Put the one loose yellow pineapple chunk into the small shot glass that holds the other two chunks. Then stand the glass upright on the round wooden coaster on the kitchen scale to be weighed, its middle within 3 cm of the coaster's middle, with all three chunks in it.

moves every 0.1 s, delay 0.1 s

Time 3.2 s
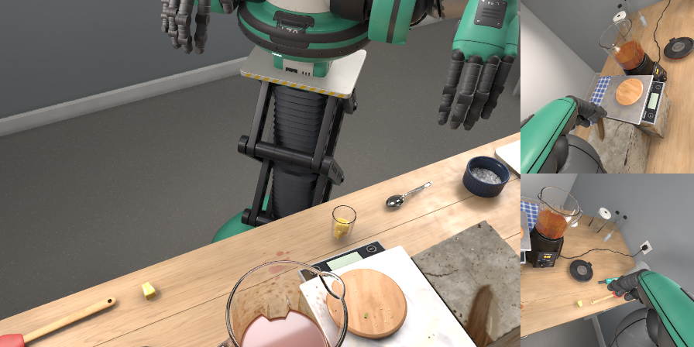C546 R482591414500600500465500406096t515488623i521606624m504606625r487607622l472604602e429571489 L568604392500600499535501594096t515512623i521394624m504394625r487393622l472396602e638589465

hold
R499502499t500506501i500494501m500494500r500494500l500496502
R497507496500502500500t500511501i500489501m500488500r500488500l500491504
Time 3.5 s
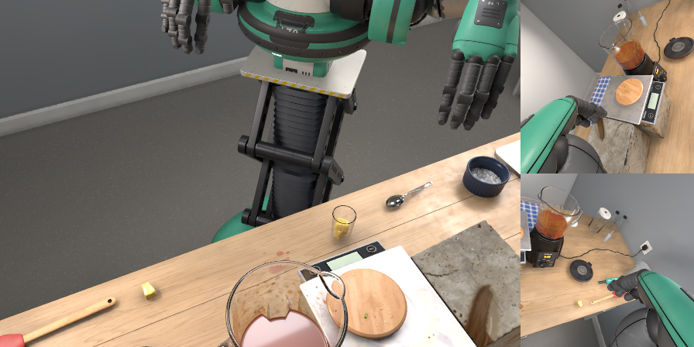C546 R482591414500600500465500406096t515488623i521606624m504606625r487607622l472604602e429571489 L568604392500600499535501594096t515512623i521394624m504394625r487393622l472396602e638589465

R493515491500504500500t500511501i500488501m500488500r500488500
R490524486500505500500t500512500i500488500m500488500r500488500
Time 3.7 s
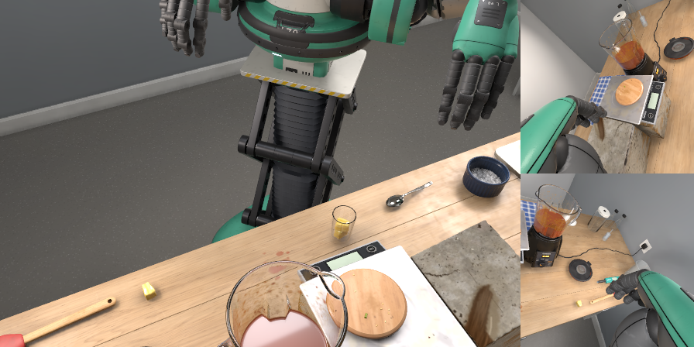C546 R481593412500600500463500407087t515496624i521597626m504598625r488598622l472598605e428571489 L568604392500600499535501594096t515512623i521394624m504394625r487393622l472396602e638589465

R486533481500507500500t500512500i500489500m500488500r500488500l501495503
R483540478500509500500t500512500i500489500m500488500r500488500l501491503
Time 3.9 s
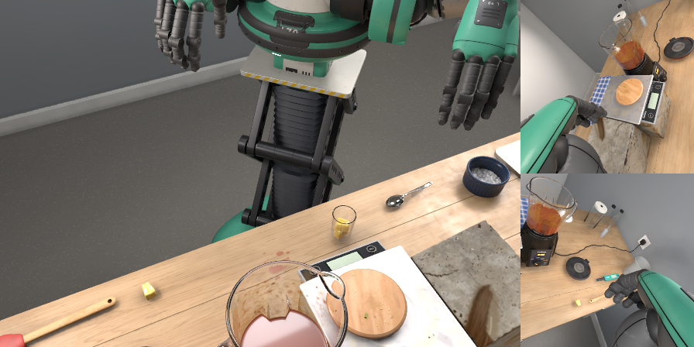C546 R479599409500600500459500409073t515502624i521590626m504591625r488591622l472596606e428573488 L568604392500600499535501594096t515512623i521394624m504394625r487393622l472396602e638589465

R482543476500510500500t500503500i500500499m500499500r500494500l501491503
R482543476500510500500t500511500i500496500m500498500r500495500l500491501
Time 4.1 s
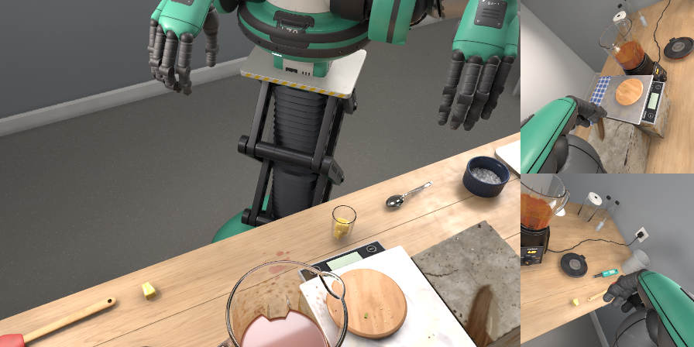C546 R475608404500600501453501412059t515510624i521583626m504584625r488584622l473590609e426576485 L568604392500600499535501594096t515512623i521394624m504394625r487393622l472396602e638589465

R483543475499509500500t500501500m500497500l500497500
R482544475499509500500t500504500i500494500r500497500l500496500
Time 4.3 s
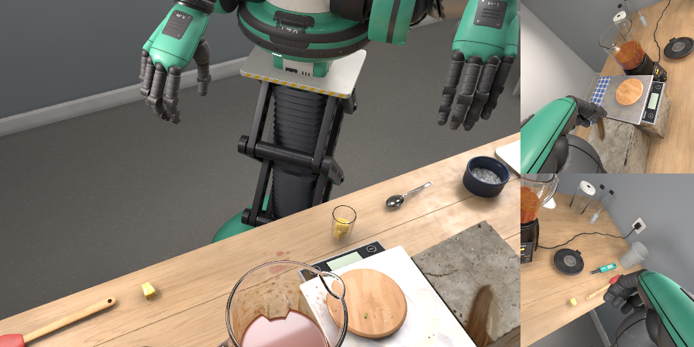C546 R471618399500600501446501416057t515513625i521584625m504585625r488582622l473584609e426580483 L568604392500600499535501594096t515512623i521394624m504394625r487393622l472396602e638589465

R482544476499510500500t500499500i500499500m500499500e503514487
R482543476499510500500t501512499i500494500m500498500
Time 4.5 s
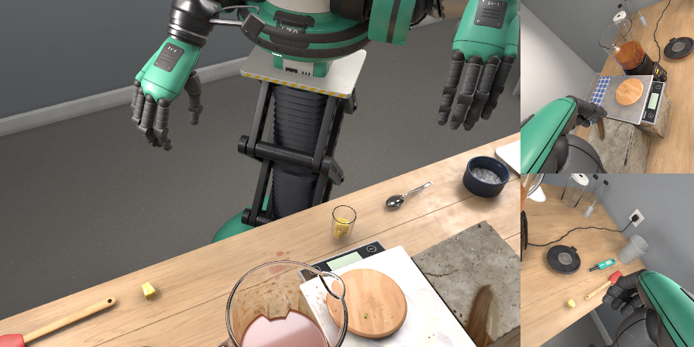C546 R467628393500600500441501420052t515513624i521580625m504581625r488580622l473583609e426584480 L568604392500600499535501594096t515512623i521394624m504394625r487393622l472396602e638589465

R482543476500510500500t500501500i500499500m500498500
R483543476500510500500t500508499i500495499m500496499
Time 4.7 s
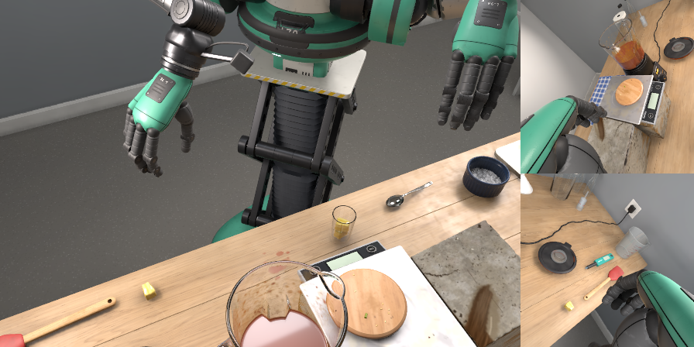C546 R463637388500600500435501424046t515518624i521578625m504581625r488580622l473582609e427587477 L568604392500600499535501594096t515512623i521394624m504394625r487393622l472396602e638589465

R483544476499510500500t499495500i500502500m500499500
R483545477499509501500
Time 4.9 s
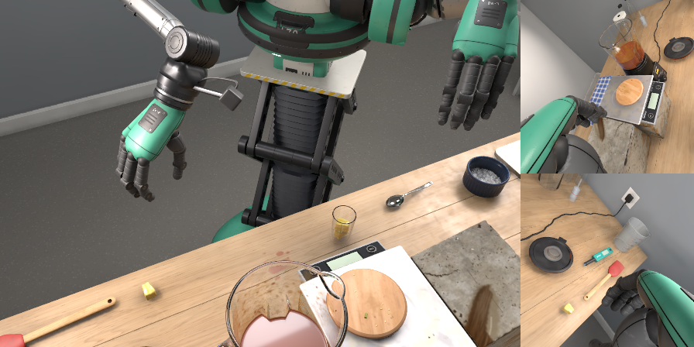C546 R459647383501600501429501429043t515519624i521577625m504579625r488580622l473582609e429591473 L568604392500600499535501594096t515512623i521394624m504394625r487393622l472396602e638589465

R485546478499509501500
R486546479499510500500
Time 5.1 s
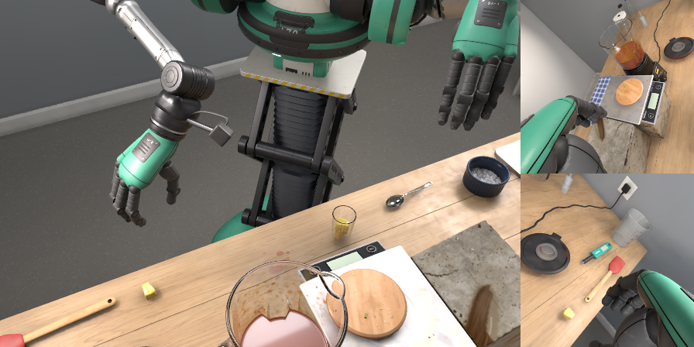C546 R455657378500600501424500434048t515516624i521579625m504579625r488580622l473582609e431596469 L568604392500600499535501594096t515512623i521394624m504394625r487393622l472396602e638589465

R487544482499509500500
R488541485500506500500
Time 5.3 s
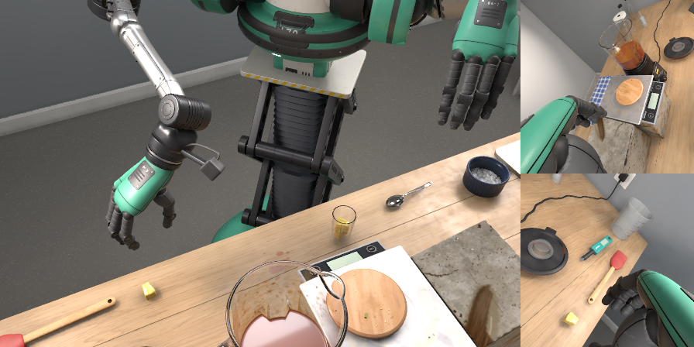C546 R452667373500600500420500440049t515515624i521579625m504580625r488580622l473582609e434602465 L568604392500600499535501594096t515512623i521394624m504394625r487393622l472396602e638589465

R491534488500504500500
R494528491
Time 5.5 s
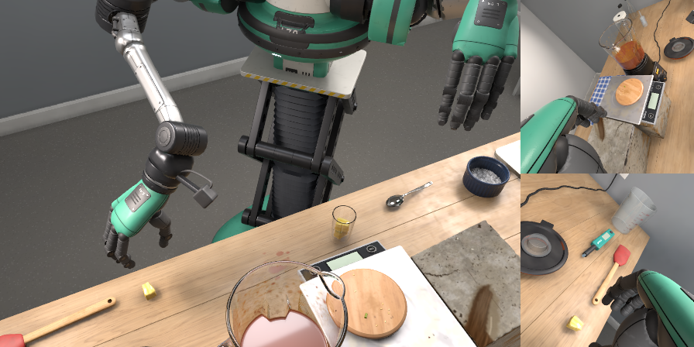C546 R450676370500600501418501443049t515515624i521579625m504580625r488580622l473582609e437607462 L568604392500600499535501594096t515512623i521394624m504394625r487393622l472396602e638589465

R496520494
R497512496
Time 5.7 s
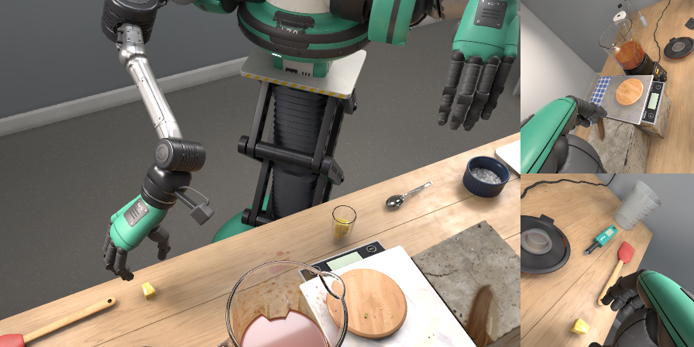C546 R448681369500600501417501444049t515515624i521579625m504580625r488580622l473582609e439611461 L568604392500600499535501594096t515512623i521394624m504394625r487393622l472396602e638589465

R499505498
hold
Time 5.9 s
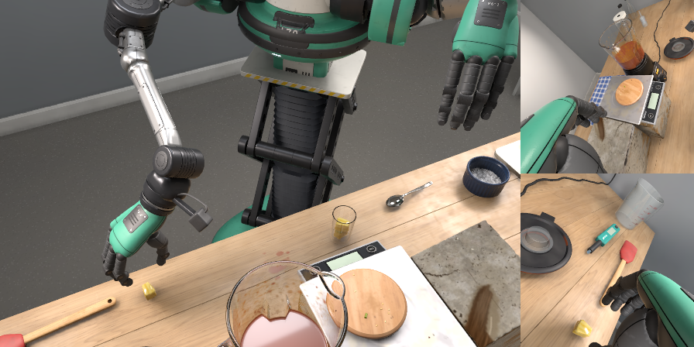C546 R448683368500600500417500444049t515515624i521579625m504580625r488580622l473582609e440613460 L568604392500600499535501594096t515512623i521394624m504394625r487393622l472396602e638589465

hold
R500500500
hold
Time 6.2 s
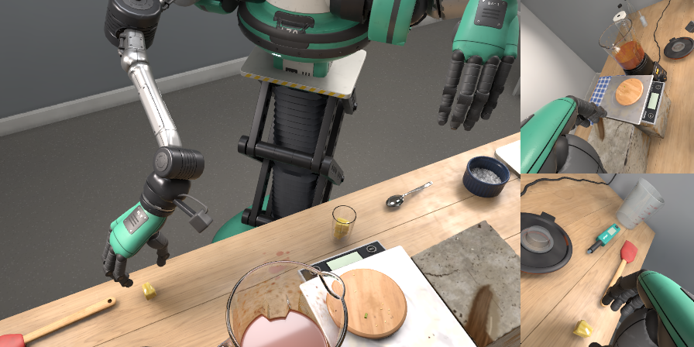C546 R448684368500600500417500444049t515515624i521579625m504580625r488580622l473582609e440613460 L568604392500600499535501594096t515512623i521394624m504394625r487393622l472396602e638589465

Rt500501500i500499500m500499500r500499500
R500503500t500505500i500495500m500495500r500495500l500496500
R500509500
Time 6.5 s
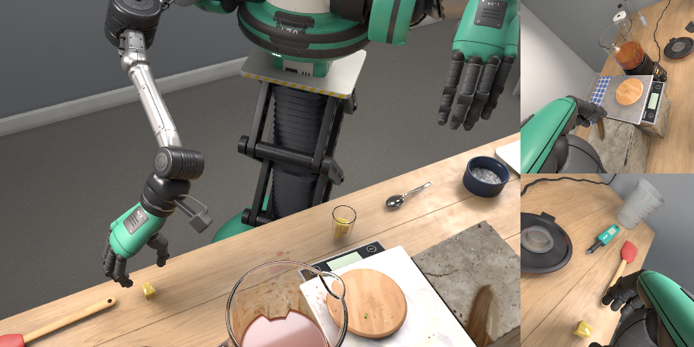C546 R448684368500600500417500444049t515515624i521579625m504579625r488579622l473582609e440613460 L568604392500600499535501594096t515512623i521394624m504394625r487393622l472396602e638589465

R500517500500501500500i500495500m500495500r500495500l500496500
R500523499t501500500i500499500m500499500r500496500l500495500
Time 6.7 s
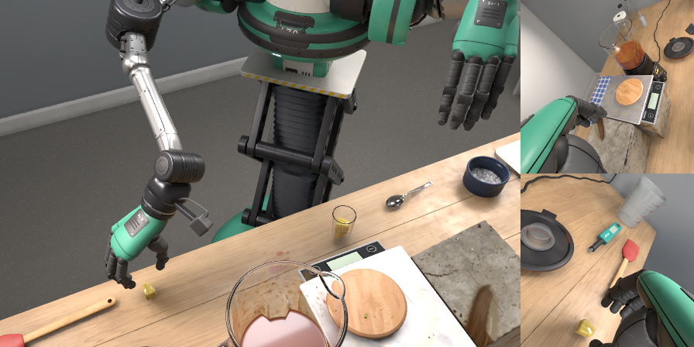C546 R448686368500600500417500444041t515519624i521575625m504575625r488576622l473579609e440614460 L568604392500600499535501594096t515512623i521394624m504394625r487393622l472396602e638589465

R501525499499501500500t501507499i500496499m500498499
R501522499t500501500i500498500m500498500l500499500
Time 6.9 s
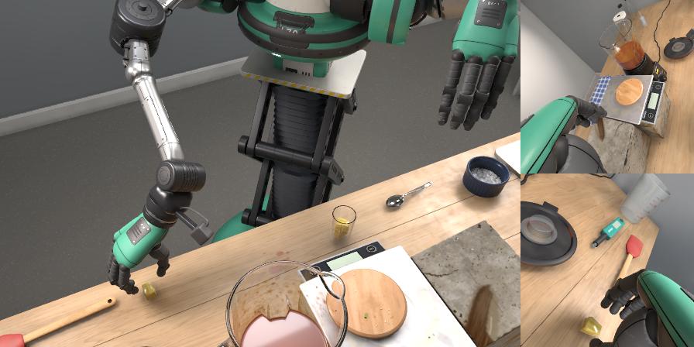C546 R448692367500600500417500445040t515519624i521574625m504574625r488573622l473576609e442617459 L568604392500600499535501594096t515512623i521394624m504394625r487393622l472396602e638589465

R500516500t500506499i500496499l500499500
R500509500t501515497i500491499m500495499
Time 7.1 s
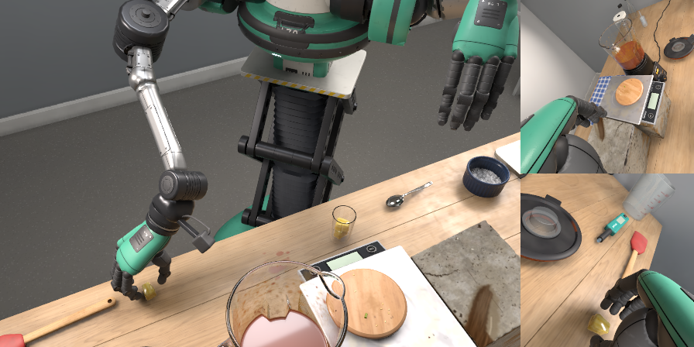C546 R448696367500600500416500445035t515522624i521572625m504573625r488572622l473575609e443620458 L568604392500600499535501594096t515512623i521394624m504394625r487393622l472396602e638589465

R500504500t500503500i500499500m500499500
Rt500496501i500503501
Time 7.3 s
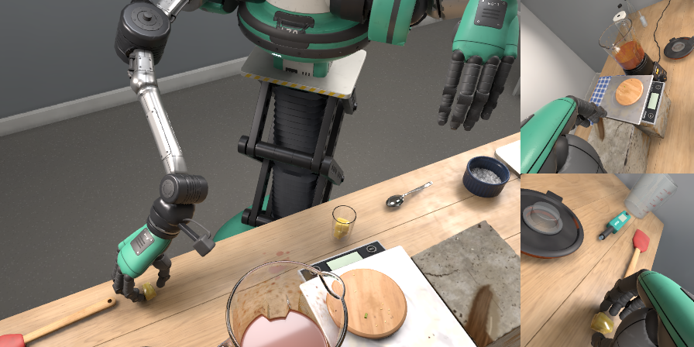C546 R448698367500600500416500445024t516530623i521567624m504570625r488572622l473574609e443621458 L568604392500600499535501594096t515512623i521394624m504394625r487393622l472396602e638589465

R500500500m500502501
hold
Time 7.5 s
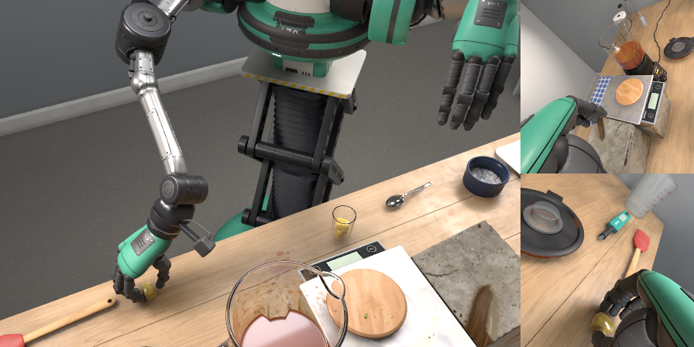C546 R448698367500600500416500445030t515526624i521570625m504571625r488572622l473574609e444622458 L568604392500600499535501594096t515512623i521394624m504394625r487393622l472396602e638589465

Rt500499500i500499500m500499500r500499500
Rt500506500i500493500m500494500r500494500l500494500
Rt500512500i500488500m500488500r500488500l500489500
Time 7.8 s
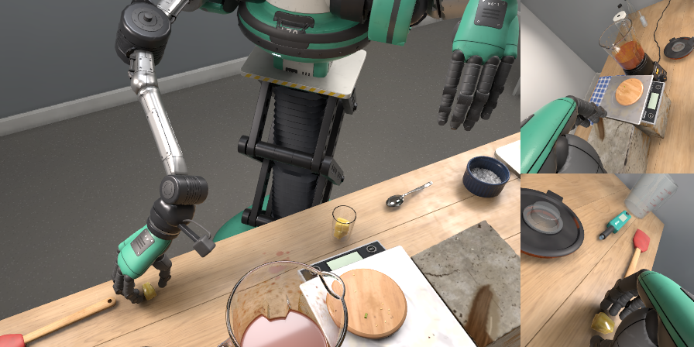C546 R448698367500600500416500445034t515523624i521572625m504572625r488572622l473574609e444622458 L568604392500600499535501594096t515512623i521394624m504394625r487393622l472396602e638589465

Ri500489500m500489500r500489500l500488500
Rt500503499i500498499m500499499l500493500
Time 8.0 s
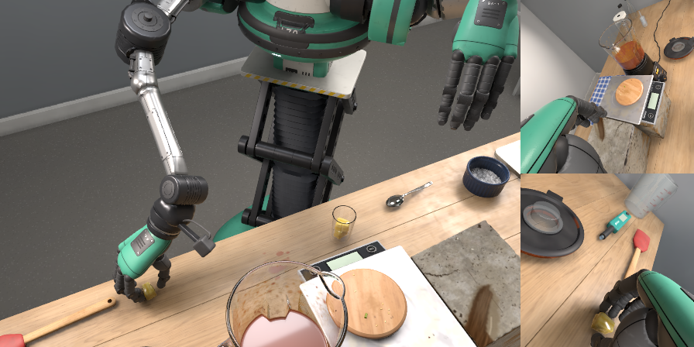C546 R448698367500600500416500445023t515528624i521566626m504566626r488567622l472569609e444622458 L568604392500600499535501594096t515512623i521394624m504394625r487393622l472396602e638589465

Rt500507498i500496498m500499499r500496500l500495500
Rt501512496i500494498l500498500
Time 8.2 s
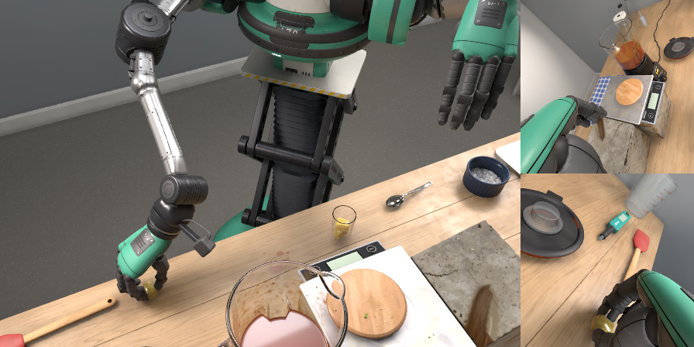C546 R448698367500600499416500445016t515531625i521562626m504562626r488560622l472562609e444622458 L568604392500600499535501594096t515512623i521394624m504394625r487393622l472396602e638589465

R501497501i500493498m500497499
R502492501t501511497i499492498m500496499r500499500l500499500
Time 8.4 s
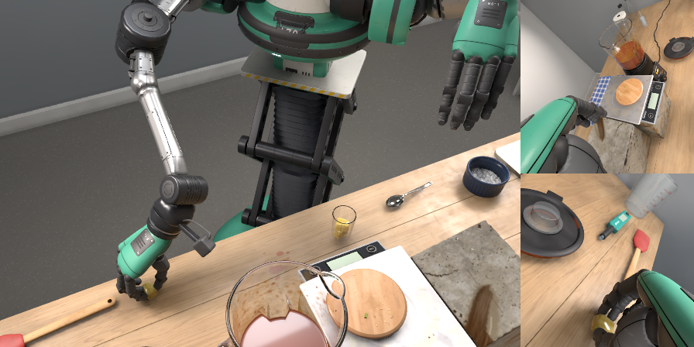C546 R448698367500600500416500445015t515533624i521562625m504563625r488559622l472560609e444622458 L568604392500600499535501594096t515512623i521394624m504394625r487393622l472396602e638589465

R504483502m500495498r500498500
R507473503l500499500
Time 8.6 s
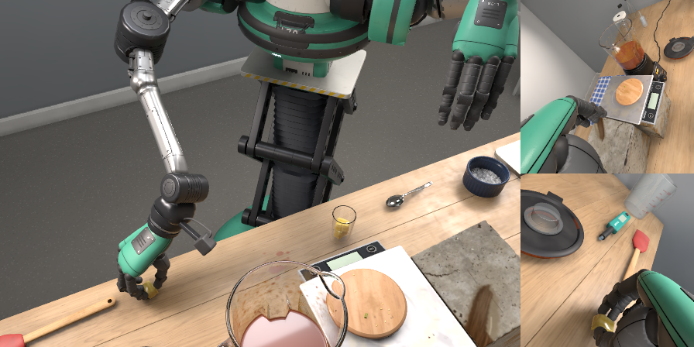C546 R449697367500600499416500445014t515534623i521562625m504563625r488558622l472560609e443621458 L568604392500600499535501594096t515512623i521394624m504394625r487393622l472396602e638589465

R513464505t501511497i500491498l500499500
R518458507
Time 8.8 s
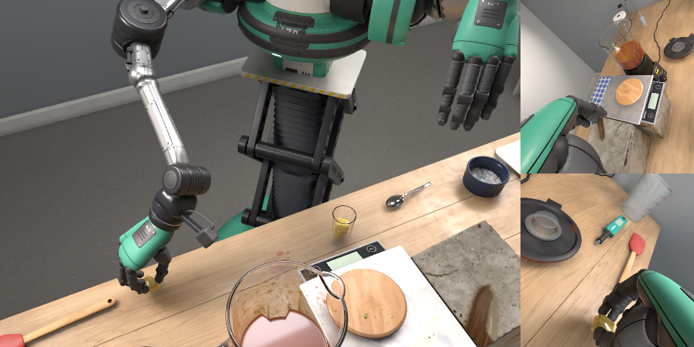C546 R450691368500600499416500445014t515533624i521562625m504562625r488557622l472559609e442617459 L568604392500600499535501594096t515512623i521394624m504394625r487393622l472396602e638589465

R526459509501496500500
R533463512501491500500
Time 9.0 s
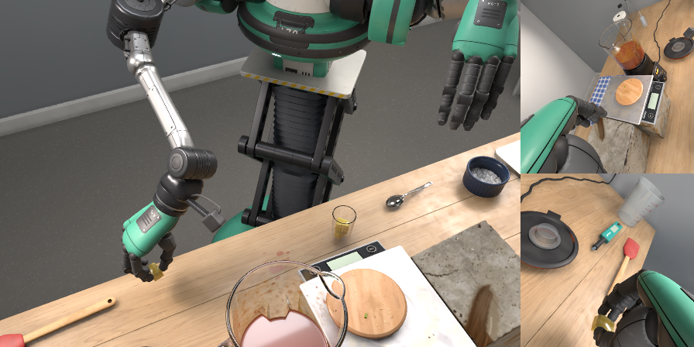C546 R454682369500600499416499445013t515533624i521562626m504562625r488557622l472559609e441612459 L568604392500600499535501594096t515512623i521394624m504394625r487393622l472396602e638589465

R540471514500487500500
R544480516500485500500
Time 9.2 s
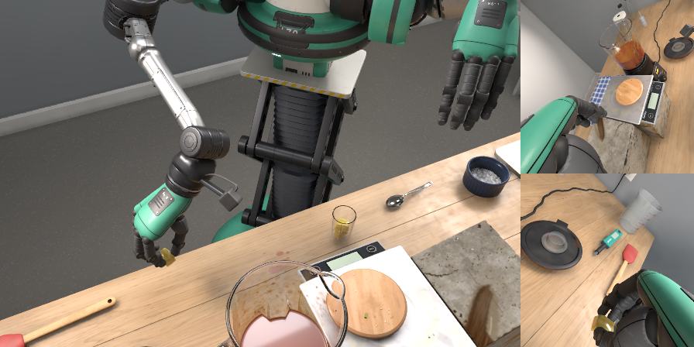C546 R461674372500600499420500440013t515533624i521562626m504562625r488557622l472559609e440607460 L568604392500600499535501594096t515512623i521394624m504394625r487393622l472396602e638589465

R547488517501484500500
R548495517501484500500
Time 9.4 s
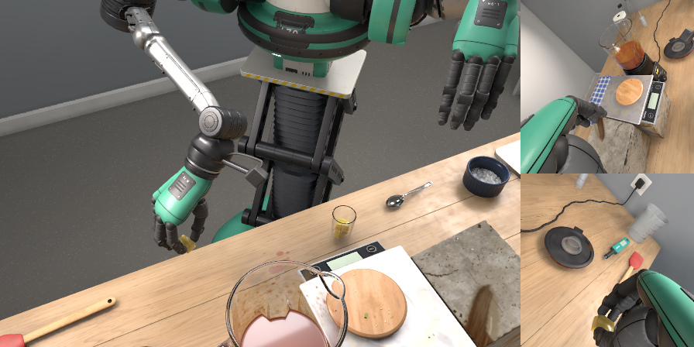C546 R470670375500600499427499432013t515533624i521562626m504562625r488557622l472559609e440604461 L568604392500600499535501594096t515512623i521394624m504394625r487393622l472396602e638589465

R548499517501484500500
R548499517500484500500
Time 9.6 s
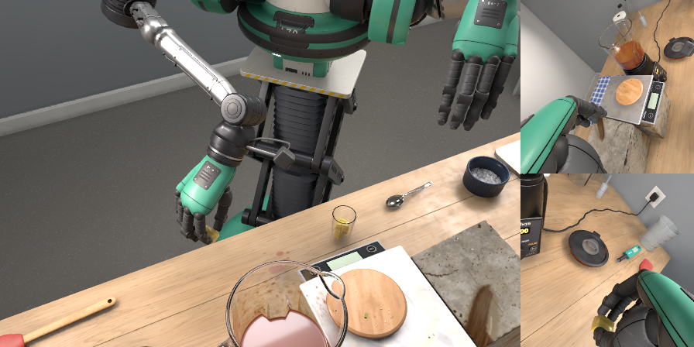C546 R481668379500600500436499423013t515533624i521562626m504562625r488557622l472559609e441602461 L568604392500600499535501594096t515512623i521394624m504394625r487393622l472396602e638589465

R549499517500484499500
R549500518501484499500
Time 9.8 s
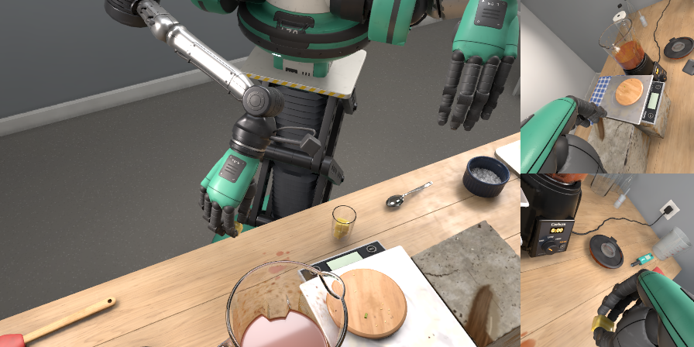C546 R491668382499600499446499416013t515533624i521562626m504562625r488557622l472559609e444601460 L568604392500600499535501594096t515512623i521394624m504394625r487393622l472396602e638589465

R549500518501484500500e517496495
R548500517500484500500e518496495
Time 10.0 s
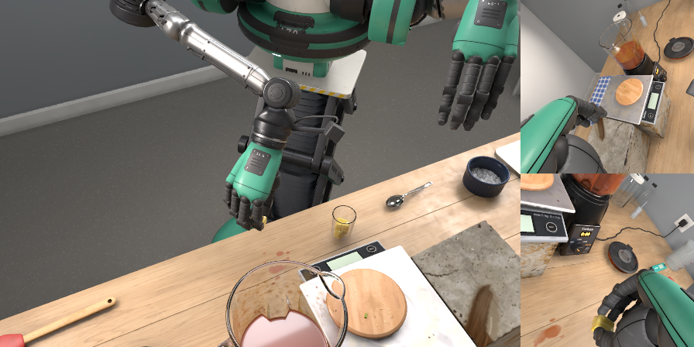C546 R502668386500600500456500410013t515533624i521562626m504562625r488557622l472559609e446601459 L568604392500600499535501594096t515512623i521394624m504394625r487393622l472396602e638589465

R548500517500485500500
R548500517500485500500
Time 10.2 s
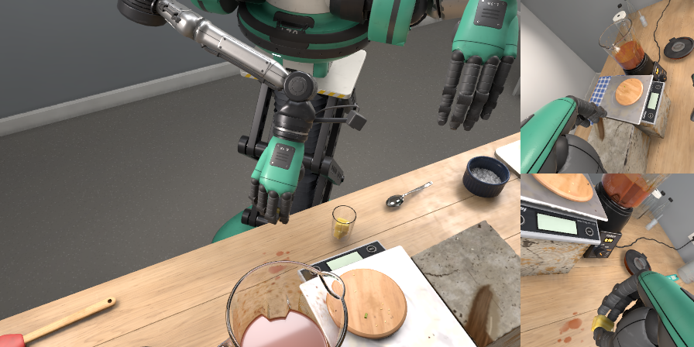C546 R513668390499600500467500405013t515533624i521562626m504562625r488557622l472559609e451600458 L568604392500600499535501594096t515512623i521394624m504394625r487393622l472396602e638589465

R545500516500485499500e515513493
R540499515500486499500e510524493
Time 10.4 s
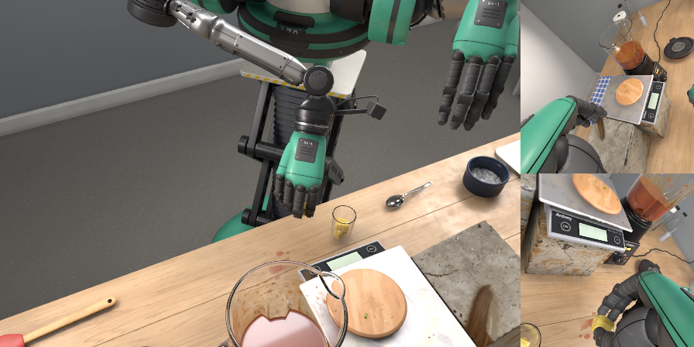C546 R523668393499600500478500402013t515533624i521562626m504562625r488557622l472559609e455600457 L568604392500600499535501594096t515512623i521394624m504394625r487393622l472396602e638589465

R533500512500489499500e511525493
R526499509500492500500e511521495
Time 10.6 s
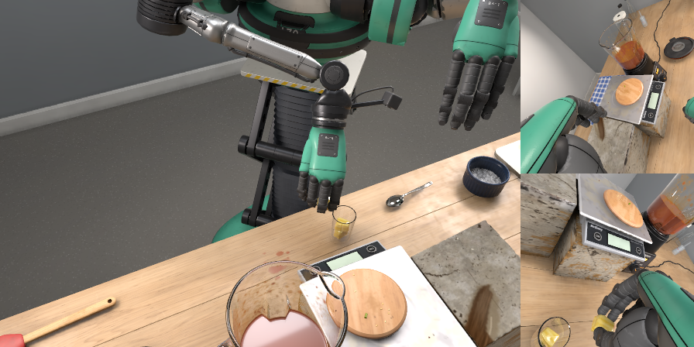C546 R533668397500600500489500401013t515533624i521562626m504562625r488557622l472559609e458605455 L569604392500600499535501594096t515512623i521394624m504394625r487393622l472396602e638589465

R519501507500494500500e507517497
R512499504500496499500e505511498
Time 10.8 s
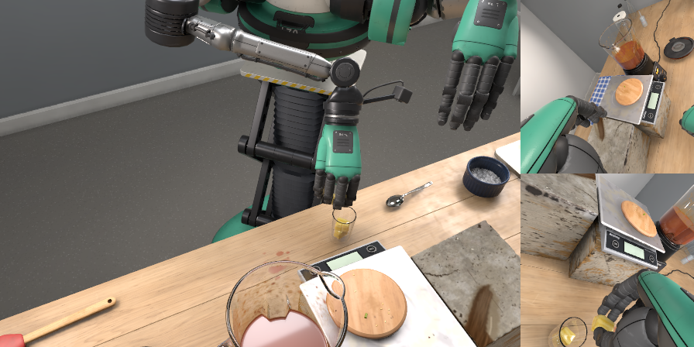C546 R538669399499600500495500400013t515533624i521562626m504562625r488557622l472559609e460609454 L568604392500600499535501594096t515512623i521394624m504394625r487393622l472396602e638590465

R506500502500498499500e502507499
hold
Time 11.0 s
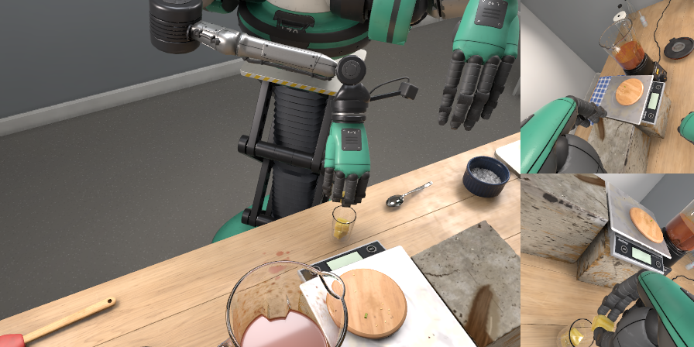C546 R542668400500600500499500400013t515533624i521562626m504562625r488557622l472559609e461612454 L568604392500600499535501594096t515512623i521394624m504394625r487393622l472396602e638589465

hold
hold
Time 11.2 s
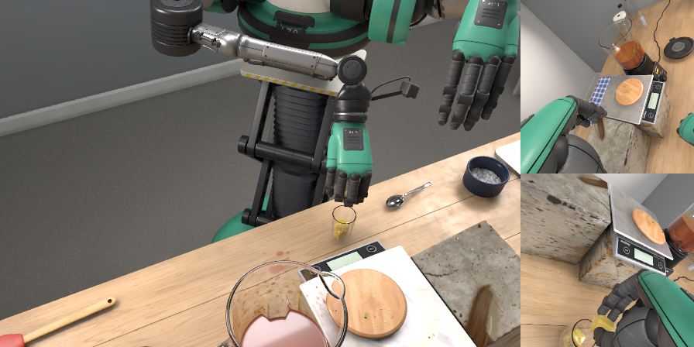C546 R542668400500600500499500400013t515533624i521562626m504562625r488557622l472559609e461612454 L568604392500600499535501594096t515512623i521394624m504394625r487393622l472396602e638589465

R499505501e498505500
R499511501e500513499
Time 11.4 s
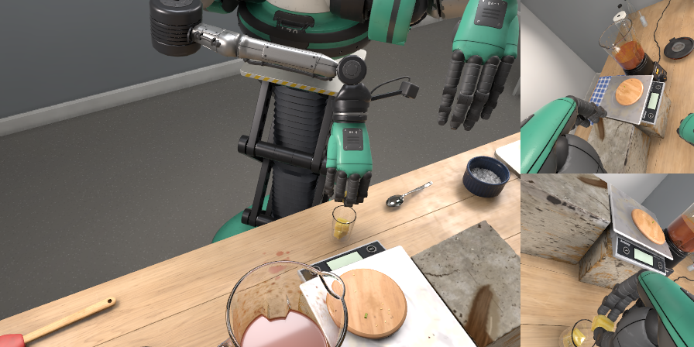C546 R542668400500600500499500400013t515533624i521562626m504562625r488557622l472559609e461612454 L568604392500600499535501594096t515512623i521394624m504394625r487393622l472396602e638589465

R499517501e500520499
R498520501e499525500
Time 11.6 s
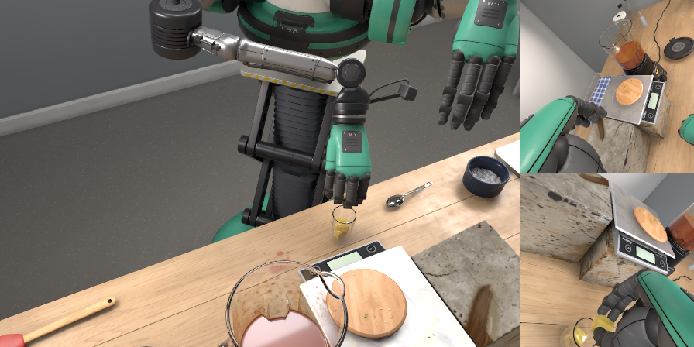C546 R542671400500600500499500400013t515533624i521562626m504562625r488557622l472559609e461615454 L568604392500600499535501594096t515512623i521394624m504394625r487393622l472396602e638589465

R498520501e498525501
R499516501e500516501
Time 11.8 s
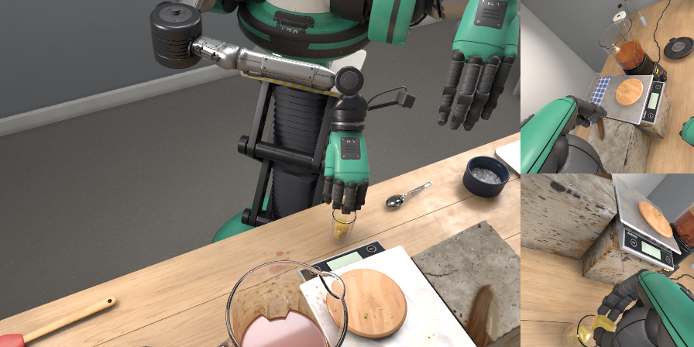C546 R542675400500600500499500400013t515533624i521562626m504562625r488557622l472559609e461620454 L568604392500600499535501594096t515512623i521394624m504394625r487393622l472396602e638589465

R499511501e500508501
R499506500e501503500
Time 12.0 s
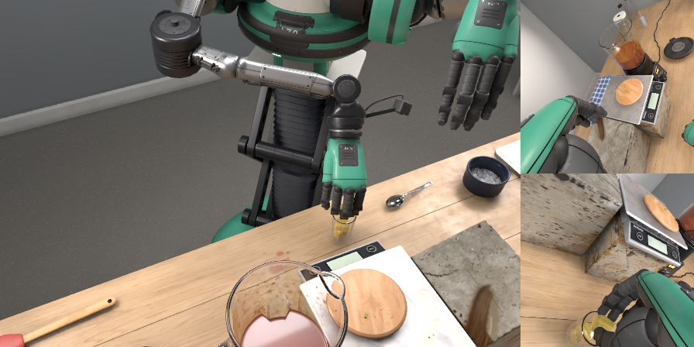C546 R541679400500600500499500400013t515533624i521562626m504562625r488557622l472559609e460624454 L568604392500600499535501594096t515512623i521394624m504394625r487393622l472396602e638589465

Re500502500
hold
